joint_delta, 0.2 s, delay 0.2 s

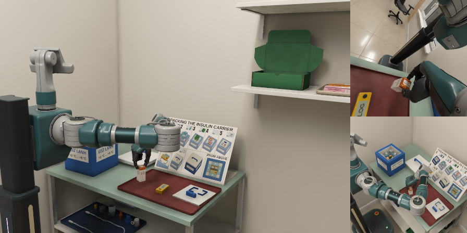R joints 91 68 -95 111 124 -97 -116, 361 -230 130, 5 10 -99, -93 38 -1, 14, tips 15 26 124, 15 66 125, 6 44 68, -10 40 60, -21 39 54. Torso joints 628. Base. Camera -716 -1089 677, 83 52 -22, 54 -84 2

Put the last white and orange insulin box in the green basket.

R566361527488579493594486t501507499i501492498m500501496r500501499l500501499 T497 B500500500
